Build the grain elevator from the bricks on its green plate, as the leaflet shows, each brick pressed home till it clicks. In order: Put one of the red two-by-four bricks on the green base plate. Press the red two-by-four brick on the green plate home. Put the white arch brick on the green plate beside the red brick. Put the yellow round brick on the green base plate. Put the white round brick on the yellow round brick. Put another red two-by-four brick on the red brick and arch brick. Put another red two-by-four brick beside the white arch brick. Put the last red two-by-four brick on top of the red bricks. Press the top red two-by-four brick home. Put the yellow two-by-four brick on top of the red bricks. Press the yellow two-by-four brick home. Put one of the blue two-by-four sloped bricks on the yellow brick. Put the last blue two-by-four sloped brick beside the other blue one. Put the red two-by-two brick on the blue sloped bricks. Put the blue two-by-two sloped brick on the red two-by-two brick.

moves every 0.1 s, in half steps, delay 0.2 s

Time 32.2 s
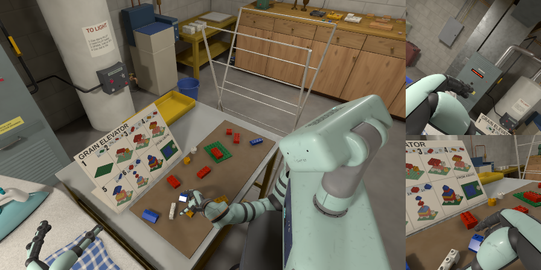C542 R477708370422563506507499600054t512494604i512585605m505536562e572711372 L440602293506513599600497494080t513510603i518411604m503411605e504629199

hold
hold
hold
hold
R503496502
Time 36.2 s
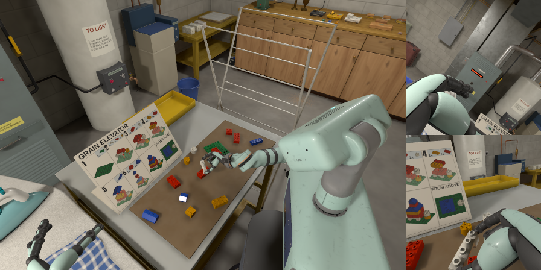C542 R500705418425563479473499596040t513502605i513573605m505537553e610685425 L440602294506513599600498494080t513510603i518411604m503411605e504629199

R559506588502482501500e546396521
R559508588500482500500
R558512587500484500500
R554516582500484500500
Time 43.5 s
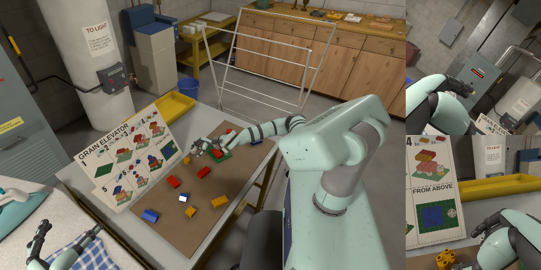C542 R486710443430563466457500590031t513509605i513569606m505537562e599666442 L440602294506513599600497494080t513510603i518411604m503411605e504629199

R478520486
R472528481
R472528481e469532489
R477520484t500503500i500498500
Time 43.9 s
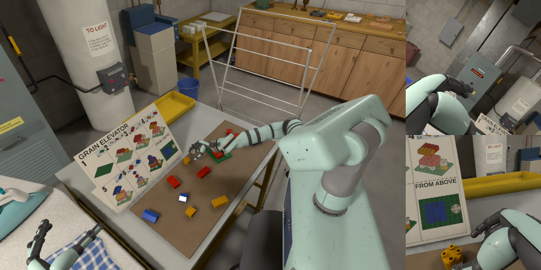C542 R482714441430563466457500590031t513509605i513569606m505537562e596670441 L440602294506513599600497494080t513510603i518411604m503411605e504629199

R485512490t500505500i500496500
R492506494
Rt500504500i500495500
Rt500504500i500495500
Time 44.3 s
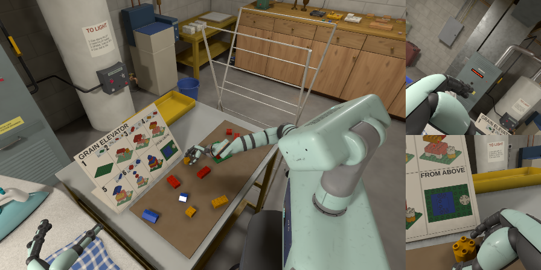C542 R478719438430563466457500590027t513512605i513567606m505537562e591676439 L440602294506513599600497494080t513510603i518411604m503411605e504629199

R503498499t500505500i500494500
Ri500494500
Rt500505500i500493500
Rt500505500i500493500
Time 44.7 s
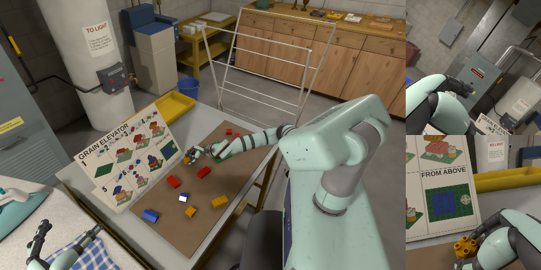C542 R477719438430563466457500590020t513517605i513561606m505537562e590676438 L440602294506513599600497494080t513510603i518411604m503411605e504629199

Rt500504499i501496499
Rt500509498i501491498m500500498
R503496499t501514496i502486495m500500497
R503484499t501515496i502486496
R504468501500504500500t501516496i502484495m500500497
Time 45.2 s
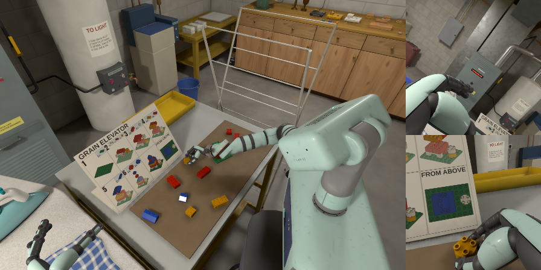C542 R477719438430563466457500590017t513518605i513558606m505537562e590676438 L440602294506513599600497494080t513510603i518411604m503411605e504629199

R514456507500520500500i502485496m500500497
R527452513500538500500
R545462523500550500500m500500497e523538469
R557476533502554501500e526556450
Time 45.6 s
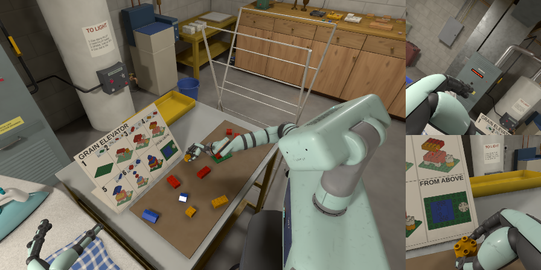C542 R478715439429563469460500592015t513519605i513558605m505537559e592675439 L440602294506513599600497494080t513510603i518411604m503411605e504629199

R564488538502556501500e523576426
R565494539500556500500m500500498e511586408
R564500540500556500500e494584400
R563504542502558501500e480574400
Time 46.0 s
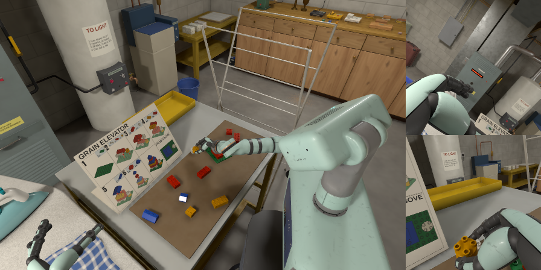C542 R490708447422563501501500600015t513519605i513558605m505537556e598687428 L440602294506513599600498494080t513510603i518411604m503411605e504629199

R560508540502556501500m500501498e468562404
R557512538501554498500e459548417
R545516533501546498500e455534434
R531520526500536500500e459524446
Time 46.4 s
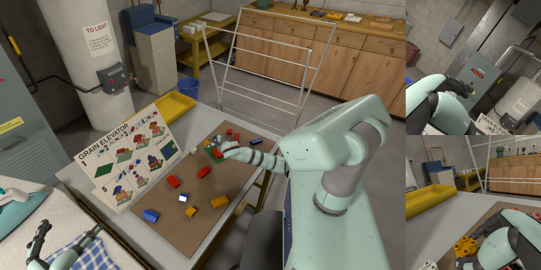C542 R504709457429562532542501591015t513519605i513558605m505537554e595703407 L440602294506513599600497494080t513510603i518411604m503411605e504629199

R519520515500524500500e468516462
R506516506500512500500e479508477
R502508504e489504488
Re496502495
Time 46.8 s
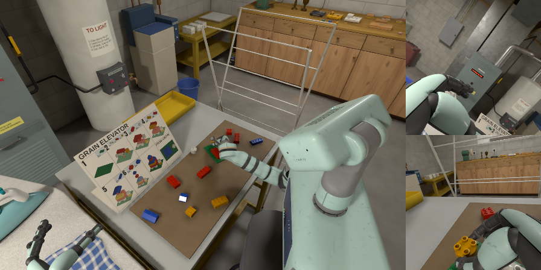C542 R511713463440563550565501576016t513519605i513558605m505538553e588708396 L440602294506513599600497494080t513510603i518411604m503411605e504629199

hold
hold
R496500499500502500500
R490502501500504500500
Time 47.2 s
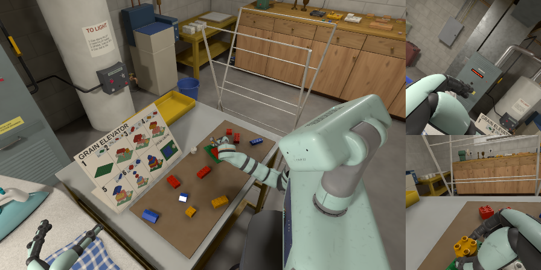C542 R512714463441563551566500575016t513519605i513558605m505538553e586709394 L440602294506513599600497494080t513510603i518411604m503411605e504629199

R492502502t502515496
R496504502500502500500
R499504502
R500502500
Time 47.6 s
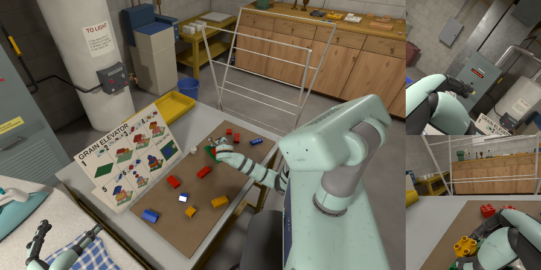C542 R510715464443563552568500574016t513519604i513558605m505538553e584709394 L440602294506513599600497494080t513510603i518411604m503411605e504629199

R501504498
R503508499
R502508501
R502504501
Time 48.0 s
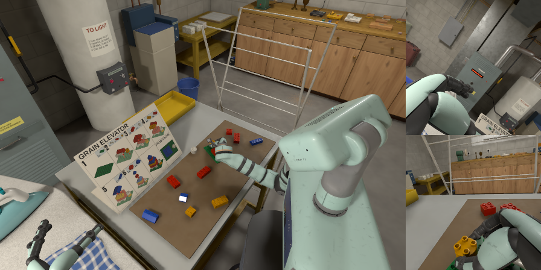C542 R509717464443563553568500573016t514519604i513558605m505538553e583709393 L440602294506513599600497494080t513510603i518411604m503411605e504629199

R502504501
hold
hold
R502506501t501519495i502481494
R502508501t502530489i504470487m500500501
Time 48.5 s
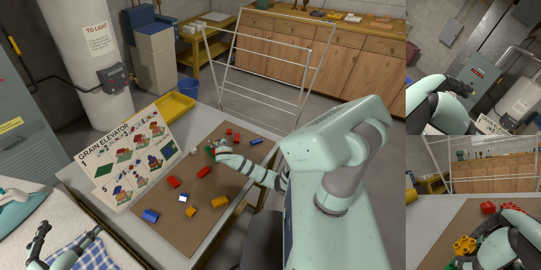C542 R509717464443562553568500573016t515519604i514558605m505538553e584709393 L440602293506513599600497494080t513510603i518411604m503411605e504629199

R502512501t503538482i506463480
R501516503t502538482i506462480
R501518503
R501520503m500500499
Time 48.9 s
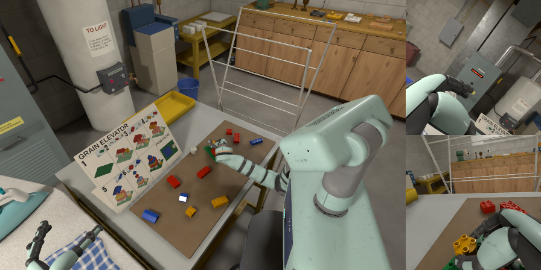C542 R510718463442562553568500573014t516520604i514558605m505538553e584709393 L440602293506513599600498494080t513510603i518411604m503411605e503629199

R502520501
R503520502t501529488i504470487e505500503
R501518503t500511497i501489497m500500501e502500504
R501514503t499500500i500501500m500500501
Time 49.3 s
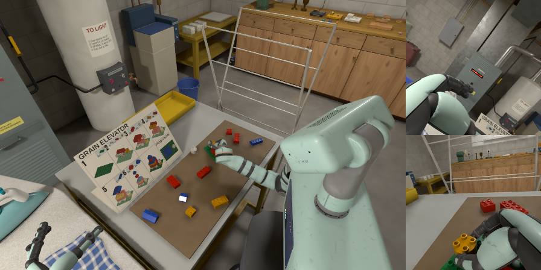C542 R509719463442562553568500574014t516521604i514558605m505538553e584709393 L440602293506513599600498494080t513510603i518411604m503411605e503629199

R501510503t499499500i499502500
R501506503t499499500i499502500
R501498503t500499500i500503501
R501490503t499495500i499507501m500500501
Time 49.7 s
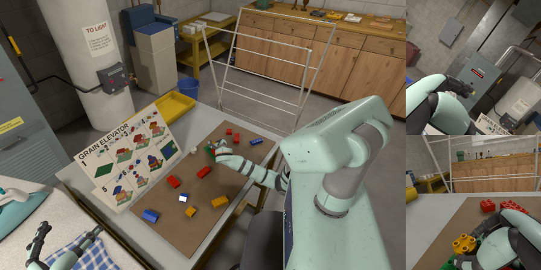C542 R510719463443563553568500574017t516518604i514558605m505538553e584709394 L440602293506513599600497494080t513510603i518411604m503411605e503629199

R502490501t498493500i499510500m500498504
Rt497494500i499507500m500500505
Rt497498500i499502500m500500505
Rm500500505
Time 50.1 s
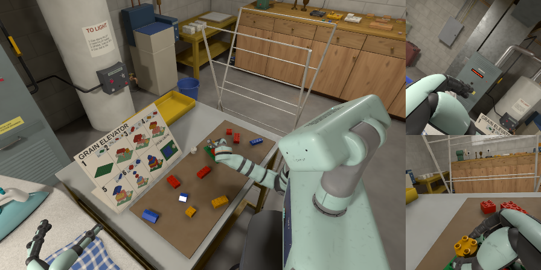C542 R509718464443563553568500573023t515515604i513564606m505538554e584709393 L440602294506513599600497494080t513510603i518411604m503411605e503629199

R502496501i500498500m500499504
R502486501
R499474497
R490460486502500501500m500500501e481500497
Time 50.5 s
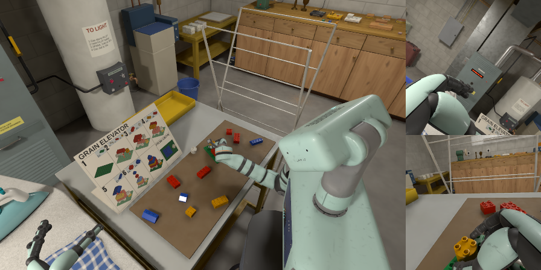C542 R509717464443563553568500573026t513512604i513567606m505537561e584709393 L440602294506513599600498494080t513510603i518411604m503411605e504629199

R477450470503500502500t500498500i500502500e469502492
R460466449505500503500t500497500i500503500e460504478
R446490437504500505500e456506468
R445504446504500505500e460502473
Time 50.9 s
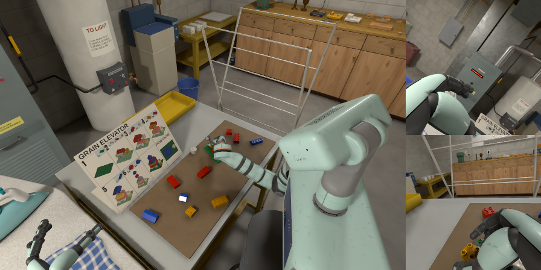C542 R507709460442562553568500573026t513512604i513566606m505537562e580710392 L440602294506513599600498494080t513510603i518411604m503411605e504629199

R452510461505500503500e468500483
R467512481
R484510499501500503500
R495504504
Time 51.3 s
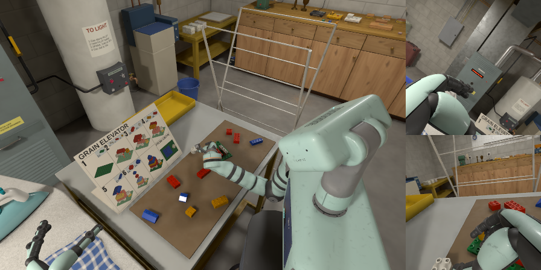C542 R494709448441558556568499573030t512510604i513569606m505537562e571710386 L440602294506513599600497494080t513510603i518411604m503411605e504629199

hold
R502498501
hold
hold
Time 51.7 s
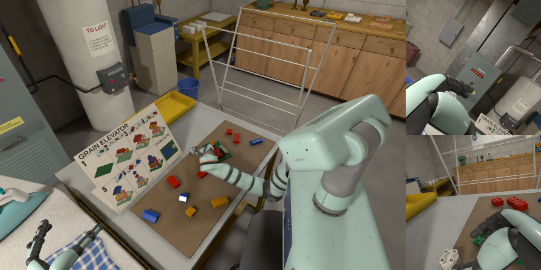C542 R492711448440557556568500573030t512510604i513569606m505537562e569710386 L440602294506513599600497494080t513510603i518411604m503411605e504629199

R497504505
R492512509
R484520516
R477526521
R477526521
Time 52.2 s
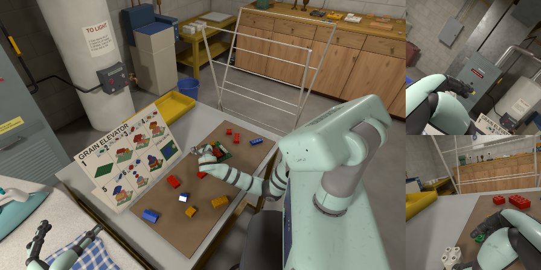C542 R490713450440557556568500573030t512510604i513569606m505537562e569710387 L440602294506513599600497494080t513510603i518411604m503411605e504629199

R481520518t500504500i500498500
R488512514t500506500i500495500
R494506508
Rt500505500i500495500
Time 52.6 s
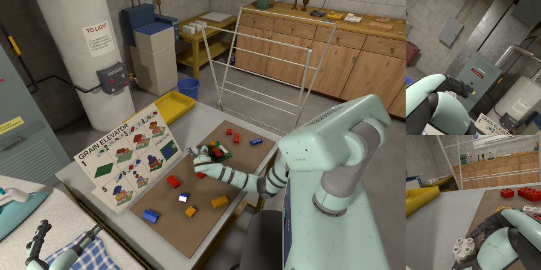C542 R485719454440557556568500573028t513511604i513568606m505537562e565709390 L440602294506513599600497494080t513510603i518411604m503411605e504629199

Rt500504500i500494500
Rt500504500i500494500
Rt500504500i500494500
Rt500504500i500493500
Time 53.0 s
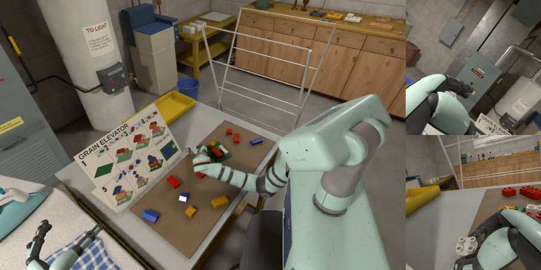C542 R484719455440557556568500573019t513517604i513561606m505537562e564708391 L440602294506513599600497494080t513510603i518411604m503411605e504629199

Rt500503500i500495499
R502496501t501508498i501490497m500500498
R502484501t501513497i502486496m500500497
R504472501500496500500t501514496e503498509
R511460505500480500500t501515496i502486496m500500497e532498528
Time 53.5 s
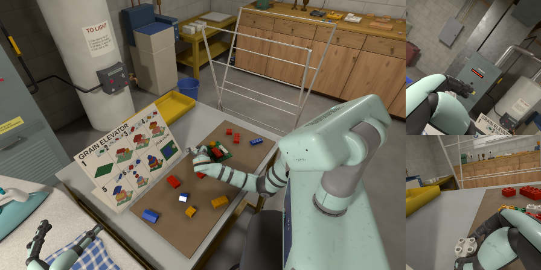C542 R484719455440557556568500573017t513518605i513558606m505537562e564708391 L440602294506513599600497494080t513510603i518411604m503411605e504629199

R521454512500464500500m500500497e561498545
R538460518500454500500e592490561
R551468524500450500500e615474572
R556474528502448501500t501514497m500500497e627454580
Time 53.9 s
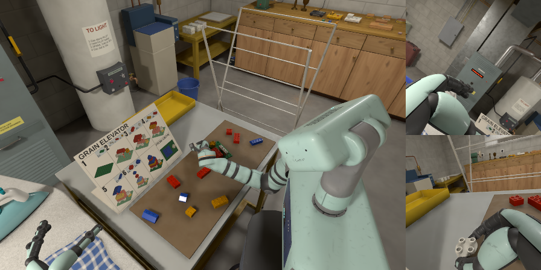C542 R486712455433557547557500582015t513519604i513558605m505537558e571708396 L440602294506513599600497494080t513510603i518411604m503411605e504629199

R559482527501448503500e632432583
R560488528500448500500
R560490528500448500500m500500498
R558494529500448500500
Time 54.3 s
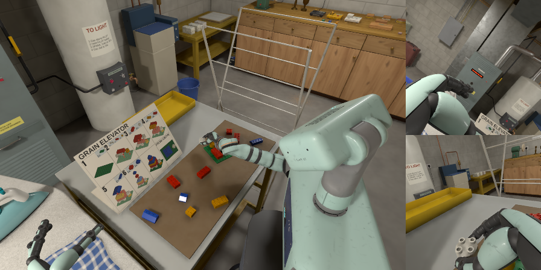C542 R497707460420557518521499598015t513519604i513557605m505537555e598698413 L440602294506513599600498494080t513510603i518411604m503411605e504629199

R554500527500450500500
R543506522499458502500m500501499
R531512516499468502500
R515514510500480500500
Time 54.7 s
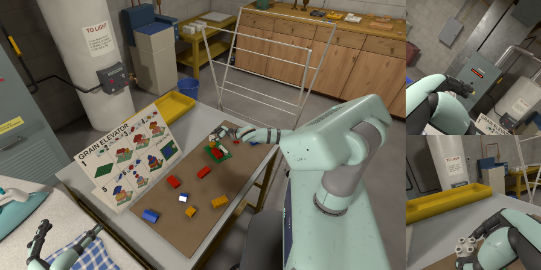C542 R510706464419557485482499598015t513519604i513557605m505537554e620673428 L440602294506513599600498494080t513510603i518411604m503411605e504629199

R503510502500492500500
R501504498500498500500
hold
hold
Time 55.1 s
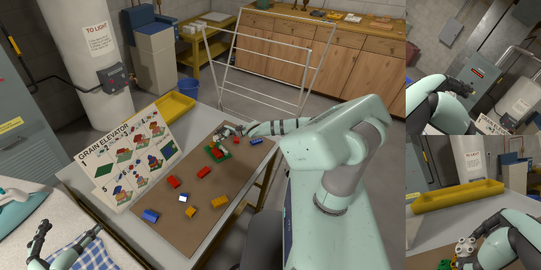C542 R513709466423557472466499594016t513519604i513557605m505538553e621661434 L440602294506513599600497494080t513510603i518411604m503411605e503629199

hold
hold
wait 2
R499498497
hold
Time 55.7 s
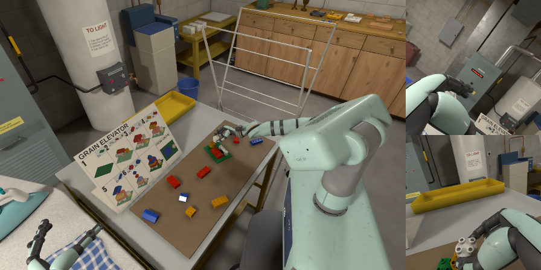C542 R514710466423557472466500594016t513519604i513557605m505538553e621661434 L440602294506513599600497494080t513510603i518411604m503411605e503629199

hold
hold
R492498497
R483500493500498500500
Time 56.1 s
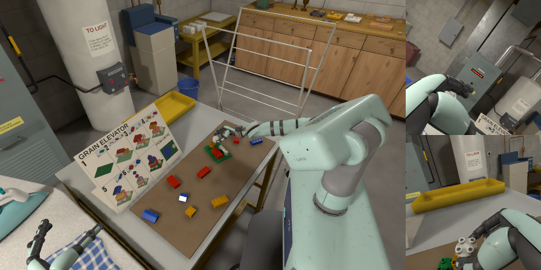C542 R513710466423557472466500594016t513519604i513557605m505538553e621662434 L440602294506513599600497494080t513510603i518411604m503411605e503629199

R484502492
R489504495
R495504497
R499502497
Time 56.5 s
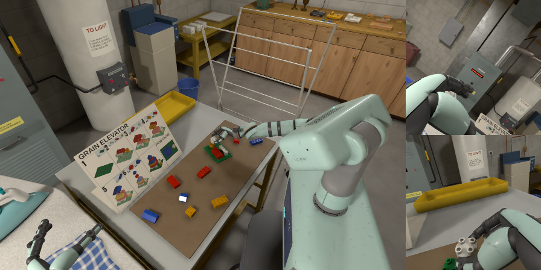C542 R510711465423557471465500594016t513519604i513557605m505538553e619663434 L440602294506513599600497494080t513510603i518411604m503411605e503629199

R501502498
R501504498
R501506498
R501506498
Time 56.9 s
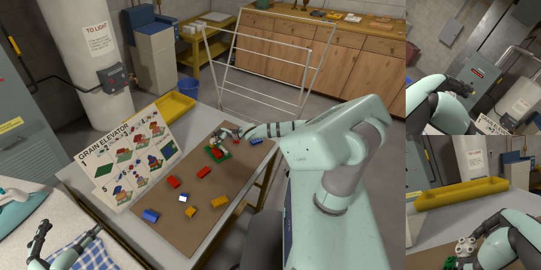C542 R509712465423557471465500594016t513519604i513557605m505538553e618665434 L440602294506513599600498494080t513510603i518411604m503411605e504629199

hold
hold
hold
R503504499t501524493i503477492m500500501
R503508499t503536485i506466483
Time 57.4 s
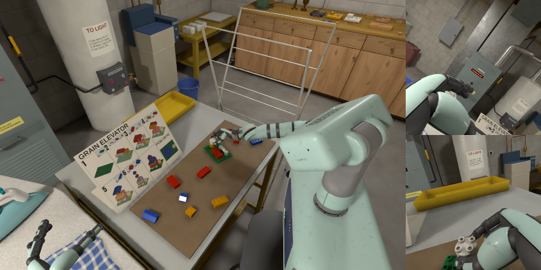C542 R509713465423557471465499594016t514519604i513558605m505538553e617666434 L440602294506513599600497494080t513510603i518411604m503411605e503629199

R501512498t503538483i506464481
R501516498t502538482i506463480
R503516499m500500499
R503520499
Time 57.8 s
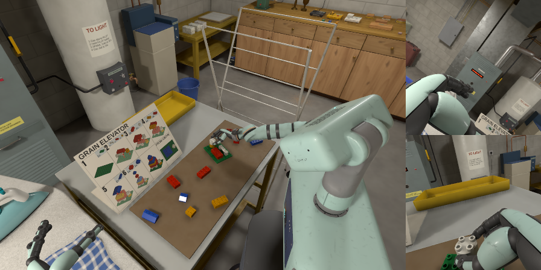C542 R509714465423557471465499594014t515521604i513557605m505538554e617667434 L440602294506513599600498494080t513510603i518411604m503411605e503629199

R502520501t502536483
R503516502t500528489i504470487
R502512501t499510498i501489498
R500508500t499500500i500501500m500500501
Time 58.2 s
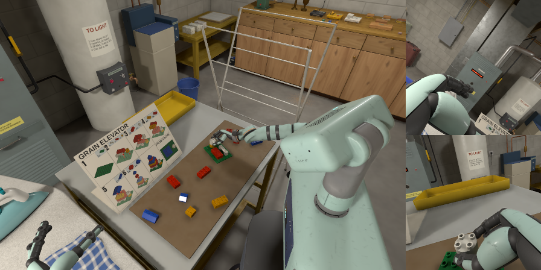C542 R509715465423557471464499593014t517521604i513558605m505538553e617668433 L440602293506513599600498494080t513510603i518411604m503411605e503629199

R500502500t498499500i499501500
R500492500t498498500i499501500
R503484499i500502500
R503478499t499495500i500506500m500500501
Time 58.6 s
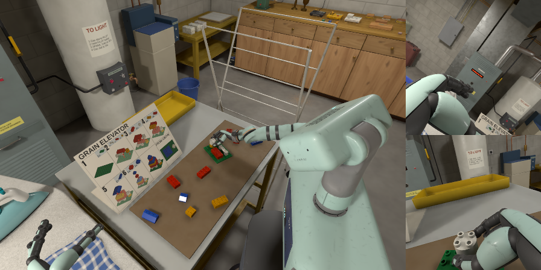C542 R509716465423557471465499594018t517518604i514560606m505538554e617668433 L440602294506513599600497494080t513510603i518411604m503411605e503629199

R501484498t498493500i500508500m500499504
Rt497495500i499505500m500500505
Ri499501500m500500505
Rt498500500m500500505
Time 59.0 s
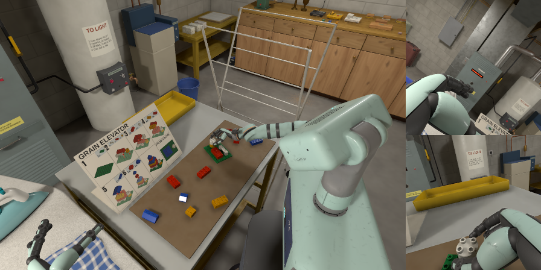C542 R509713465423557471465500594025t515514605i513566606m505537556e618666434 L440602294506513599600498494080t513510603i518411604m503411605e504629199

R503494499
R501486498
R501476496500502500500m500500501
R501464481500512500500e513508487
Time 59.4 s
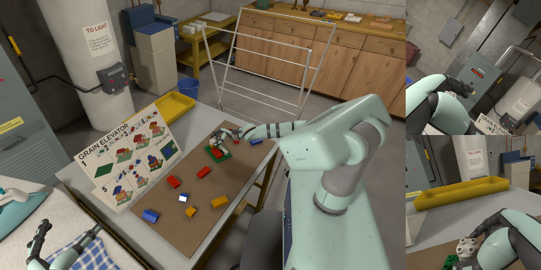C542 R509713465423557471465500594026t513512604i512566606m505537561e618666434 L440602294506513599600497494080t513510603i518411604m503411605e503629199

R500458464500522500500t499498500i500502500e516542465
R500470442501534498500t499492500i500508500e510588435
R501484423502542497500t500487500i500513500
R499492418501546498500t500483500i500517499
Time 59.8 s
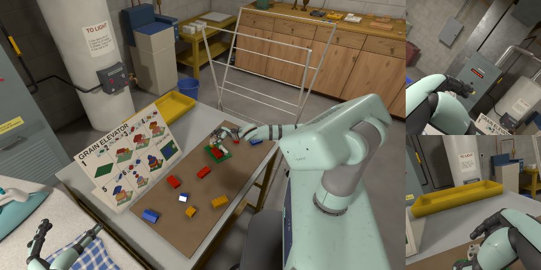C542 R509706459421558481477500597027t513512605i512567606m505537562e620669430 L440602294506513599600497494080t513510603i518411604m503411605e504629199

R498500417499548497500e445618389
R495504417499546497500e429600383
R495504417499546497500e422582376
R496506416498546496500e418562371
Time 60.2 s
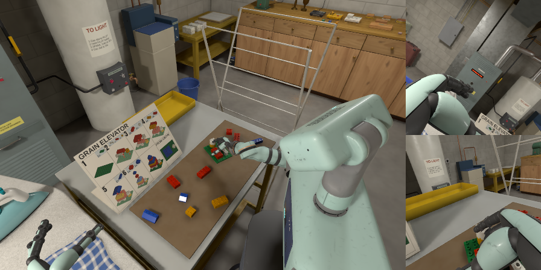C542 R509705442420559510512500599053t512495605i512584605m505537562e614695408 L440602294506513599600497494080t513510603i518411604m503411605e503629199

R493508416498546496500e417544372
R492510418498546496500e420524382
R490512421498542496500e427510403
R487514436499536497500e441502434
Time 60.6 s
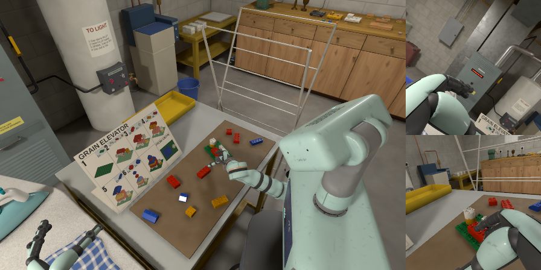C542 R508706425430561537547500588054t512494605i512585605m505537562e597709380 L440602294506513599600497494080t513510603i518411604m503411605e503629199

R489514452499528497500e451500458
R490510472498518499500e467498478
R492508490500510500500e478500493
R497504498500504500500e488500499
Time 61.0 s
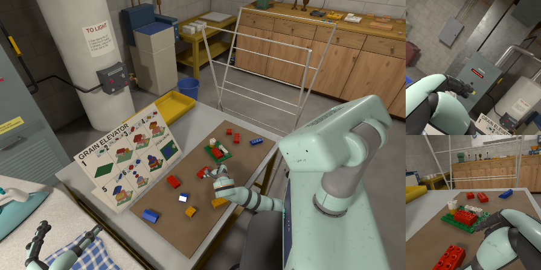C542 R506709412443563553568500574054t512494605i512585605m505537562e584710364 L440602293506513599600497494080t513510603i518411604m503411605e504629199

hold
hold
hold
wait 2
R504500505
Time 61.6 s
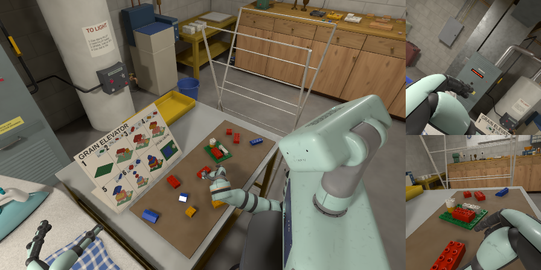C542 R505710412444563554570500572054t513494605i512585605m505537562e581710363 L440602294506513599600497494080t513510603i518411604m503411605e504629199

hold
hold
hold
R497504505
R491512511e489502519
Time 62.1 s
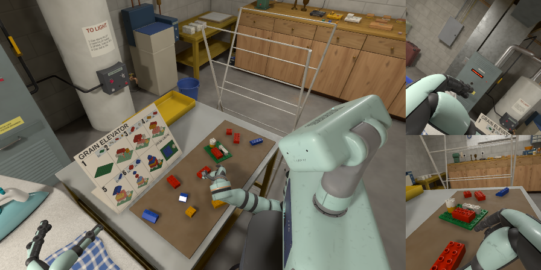C542 R505710412444563554570500572054t513494605i512585605m505537562e581710363 L440602294506513599600497494080t513510603i518411604m503411605e504629199

R482522517e485504533
R476530522e482504531
R478528522e482502519
R482522519t500502500i500496500
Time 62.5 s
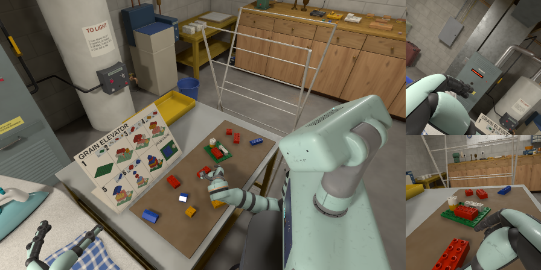C542 R502714414444563555570500572054t513494605i512585605m505537562e580711367 L440602293506513599600497494080t513510603i518411604m503411605e504629199

R488512514t500505500i500494500
R494506508500502500500i500494500
Rt500504500i500494500
Rt500504500i500494501
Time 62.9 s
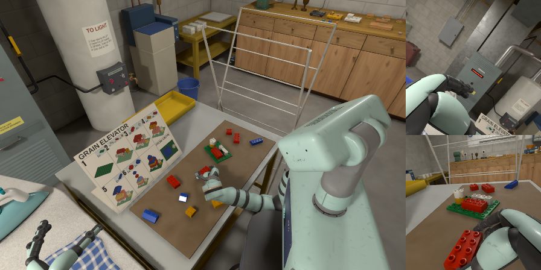C542 R498719418444563555570500572050t513496605i512581605m505537562e577711371 L440602294506513599600497494080t513510603i518411604m503411605e504629199

Rt500504500i500494500
Rt500504500i500495500
Rt500501500i500499500
Rt500507501i500494501m500500499
